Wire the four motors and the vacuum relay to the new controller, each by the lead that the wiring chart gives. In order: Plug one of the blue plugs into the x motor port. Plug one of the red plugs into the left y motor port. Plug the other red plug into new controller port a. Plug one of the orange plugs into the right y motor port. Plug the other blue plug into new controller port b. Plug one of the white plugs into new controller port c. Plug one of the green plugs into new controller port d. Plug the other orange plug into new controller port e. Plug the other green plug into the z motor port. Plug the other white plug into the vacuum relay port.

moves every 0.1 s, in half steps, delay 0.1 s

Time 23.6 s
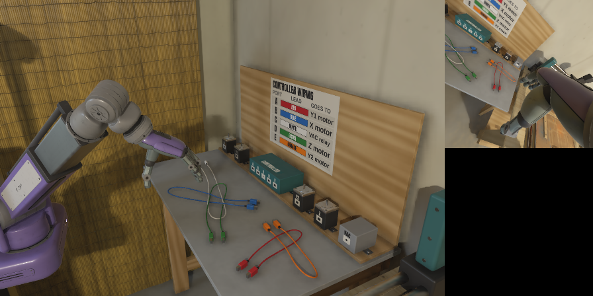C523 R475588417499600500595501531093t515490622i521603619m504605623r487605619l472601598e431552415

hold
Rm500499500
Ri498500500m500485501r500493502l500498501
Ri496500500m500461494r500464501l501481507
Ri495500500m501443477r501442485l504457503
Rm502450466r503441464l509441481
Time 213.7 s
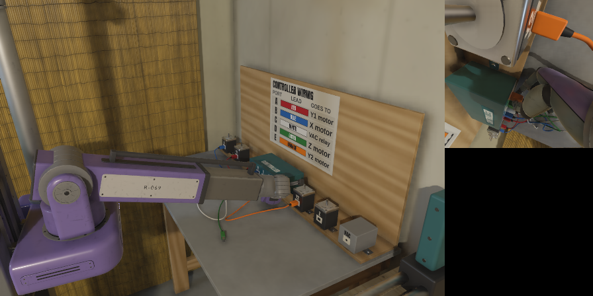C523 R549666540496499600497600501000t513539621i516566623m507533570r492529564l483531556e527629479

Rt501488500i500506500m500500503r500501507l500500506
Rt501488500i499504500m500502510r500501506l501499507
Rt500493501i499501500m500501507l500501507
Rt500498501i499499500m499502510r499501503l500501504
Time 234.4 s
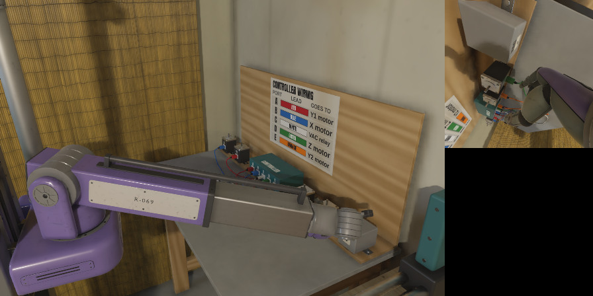C523 R574650468487495599496600504049t515502624i515595621m506536587r492532579l482532570e554618418

Rt500495498
hold
R494494500499500498500t500501500i500498501
R478478503497498491500t500505500i500495502
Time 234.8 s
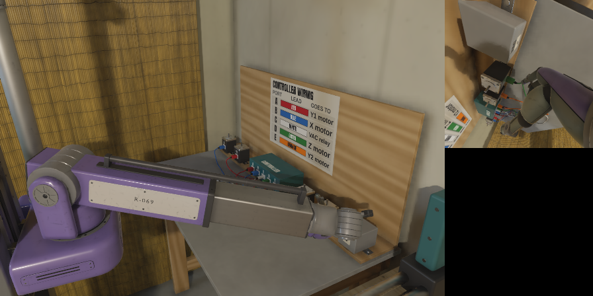C523 R574650468487495599496600504064t515490622i515603619m506536587r492532579l482532570e554618418

R458464514493496479500t500508500i500493502
R439472544490490472500t500510500i500491502
R427490578486482467500t500509499i500491500
R428504597483476463500t500510493i500491495
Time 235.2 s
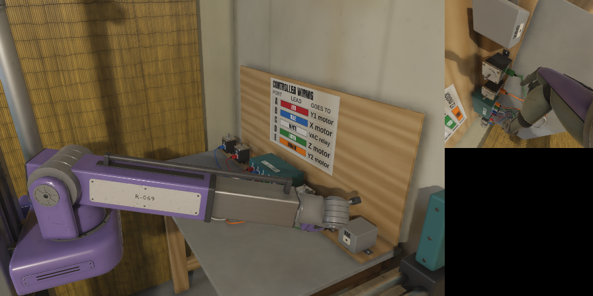C523 R566645472483502599509600500053t515498622i515595621m506536587r492532579l482532570e544611423

R431510600484472459500t500511488i500491490
R433508599483468457500t501509487i501491486
R432506598484466453500t501509491i501491489
R434502597483462451500t501509494i501490494
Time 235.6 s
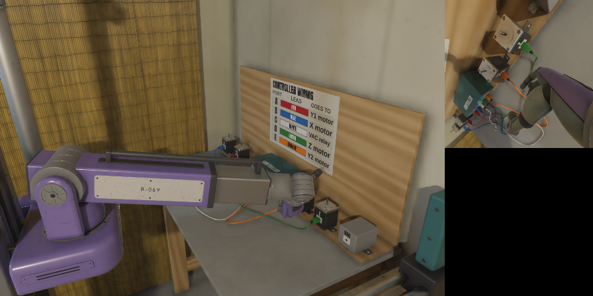C523 R551648493467521592538592493032t516512611i516582611m506536587r492532579l482532570e529608444

R434500597484460448500t501510496i501490498
R431500600484458448500t501510497i501494499
R429500601486460448500t501504499i501494500
R431500600489458449500t500502500
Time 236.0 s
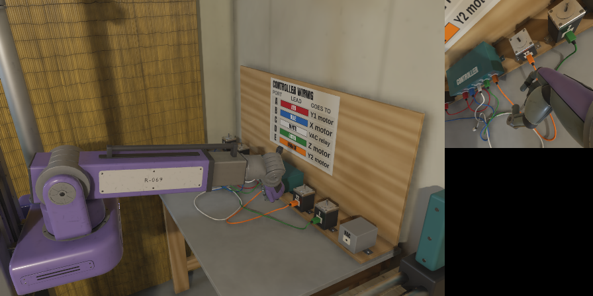C523 R537650513454547576571570499015t517524605i517571605m506536587r492532579l482532570e514604465

R432500598489456451500t500501500i500497500
R431504596489456451500t500502500
R426510598491454450500t500500499i500498499r500500499
R425518600492454452500t500504498i501494497m500499497r500499496l500500498
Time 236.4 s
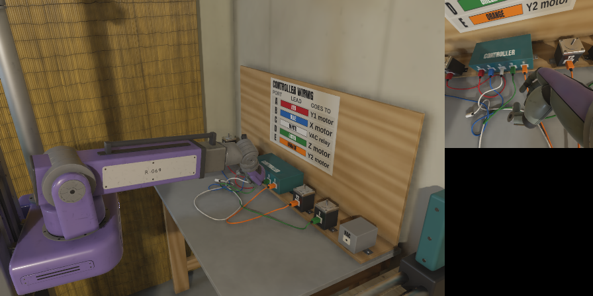C523 R522651534455570555589541521010t517527604i518567606m506536587r492532579l482532570e498603484

R428526599491454455500t500501500i500499500m500501500r500500499l500501500
R431540594492456458500i500502501m500501501l500500501
R435550586494460464500
R441550575495466472500l500500501
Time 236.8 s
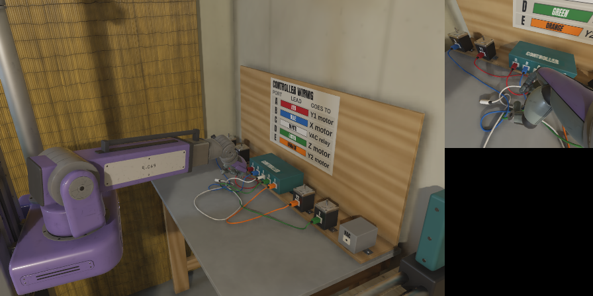C523 R507658555467587536586513550007t517529604i518565605m506536586r492532578l482532570e483607502

R451548561495472479500
R471540540495482487500
R486530522497490492500
R496514508
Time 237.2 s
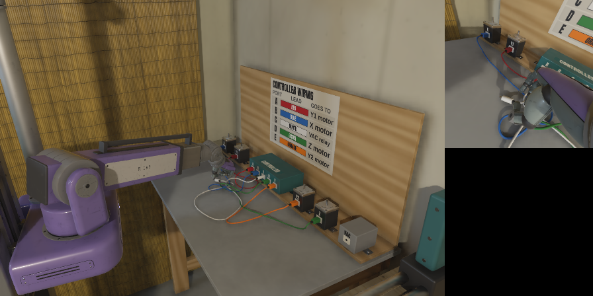C523 R497668568476594526575501566009t517528604i518567605m506537587r492532578l482532570e476615514

R500504500
hold
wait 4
R501498497
hold
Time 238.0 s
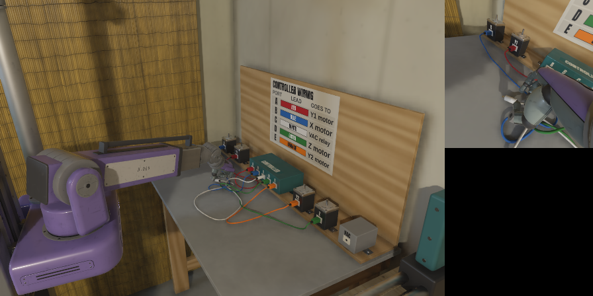C523 R497670569477594525574500568009t517528604i518567605m506537587r492532578l482532570e475617515

hold
hold
R493510505478510484500
R489520510460518469500
R491522511469516473500
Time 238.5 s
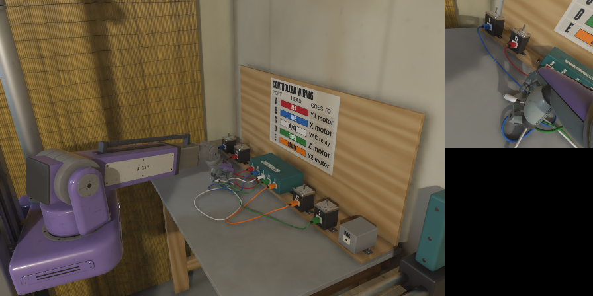C523 R497672570484597516577502564009t517528604i518567605m506537587r492532578l482532570e473617518

R497524503
R500522500
R501514502
hold
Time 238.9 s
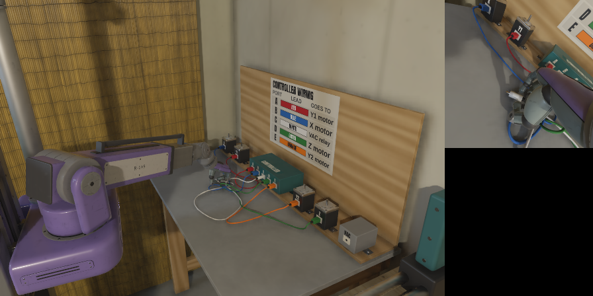C523 R496677570493600507580501560009t517528604i518567605m506537587r492532578l482532570e467620525

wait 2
Rt500503500i500497500
Rt500505500i500495499
Ri500495499
Ri501495499
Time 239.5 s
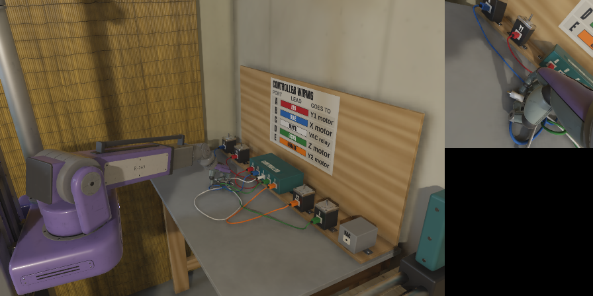C523 R496677571493600507580501560005t517530604i518564605m506537587r492532578l482532570e467620526

Rt500502500i501495499
Rt500502500i501495499
Rt500503500i500495499
Rt500502498i500497498m500499499
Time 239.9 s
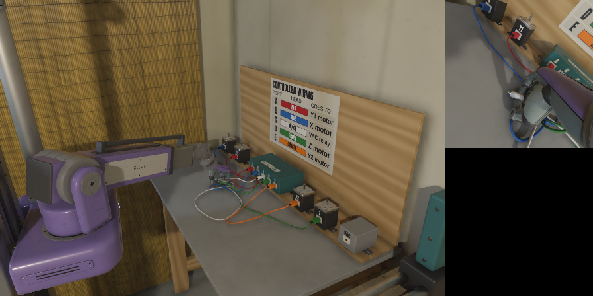C523 R496677571493600507580501560000t517533605i519559604m506537587r492532578l482532570e467620526

Rt501506496i501494496m500498496r500499496l501500497
Rt501510495i502491495m500498496l502499496
Rm500498496r500499496
Rm500498496r500499496l502499496
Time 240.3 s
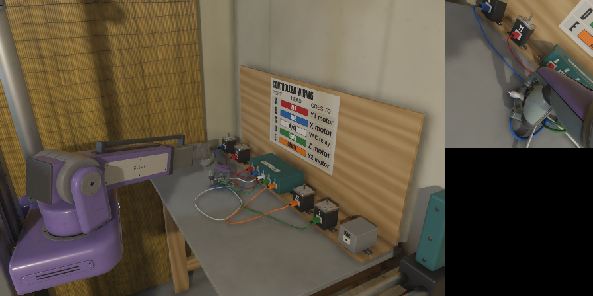C523 R496677571493600507580501560000t518535604i519557604m506535584r492531576l482532568e467620526

Ri501491495m500498496r500499496l501499496
R500498500i501491494m500499496r500499496l501499496
Rt501508495m500499496r500499496l501499496
Rm500499496r500499496l501500497
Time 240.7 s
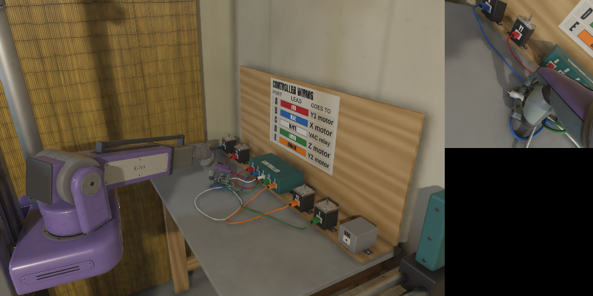C523 R496677571493600507580501560000t517536604i519558604m507533579r492530571l483530563e467620526

Rm500499496r500499496
Rm500499496r500499496l500501498
hold
Rm500500497r499500496l500501498
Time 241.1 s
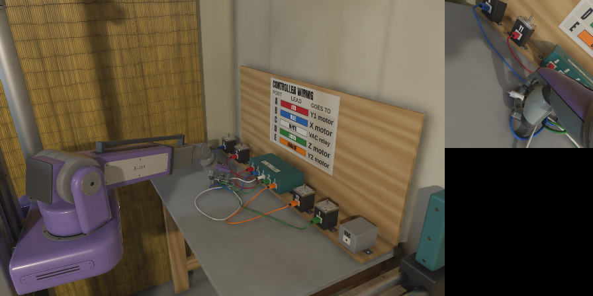C523 R496677571493600507580501560000t518536604i519558604m507531573r492528566l483531558e467620526

R499494498
R499488498
R499480498m500501498r500500498
R499470498
R497460499
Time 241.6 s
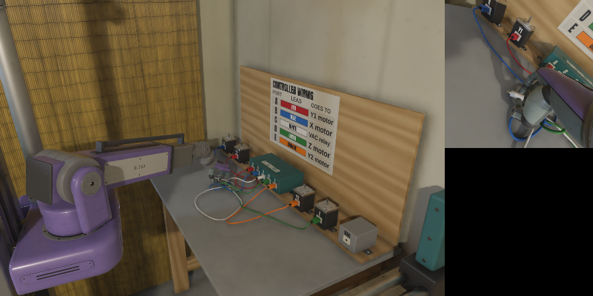C523 R496675571493600507580501560000t518536604i519558604m507532571r492528564l483531556e467619526

R497458499
R497468499
R499482498
hold
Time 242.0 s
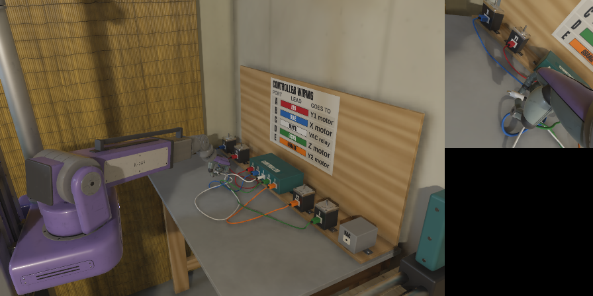C523 R496668571493600507580501560000t518536604i519558604m507532570r492528564l483531556e466613526

hold
hold
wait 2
R489484506503506501500t501510494i502489493
R477470514503512503500t501512493i503487492
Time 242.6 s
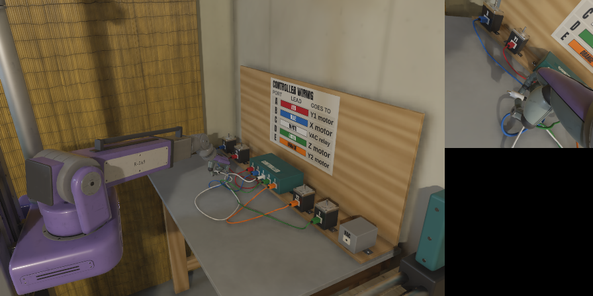C523 R496667571493599508580501560000t518536604i519558604m507532570r492528564l483531556e466612526

R472452516506518504500i501487491
R476442510508524506500
R490442491508534506500
R507450470508546506500
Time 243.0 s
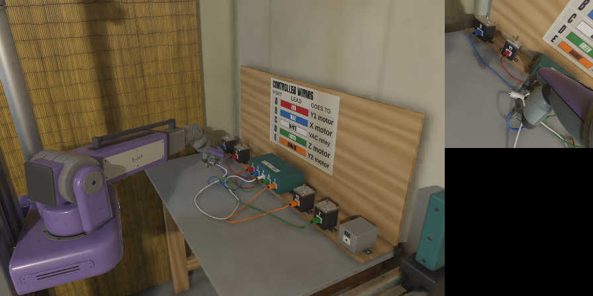C523 R491657574491599514589501546000t517536604i519558604m507532570r492528564l483531556e461605528

R518462460506556506500
R523474456505562507500
R525480455504566505500
R524484454506566504500
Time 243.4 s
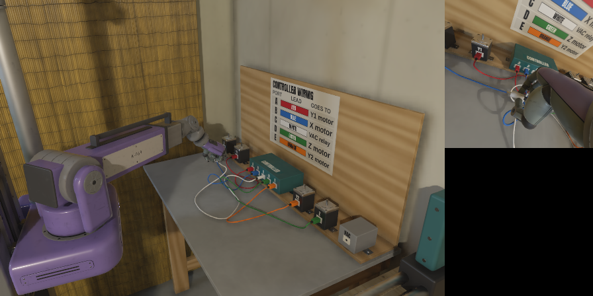C523 R494650566494597522600505507000t517536604i519558604m507532570r492528564l483531556e458598527

R525486451508566504500
R529488450508564504500
R533492448506566504500
R535496448506566504500
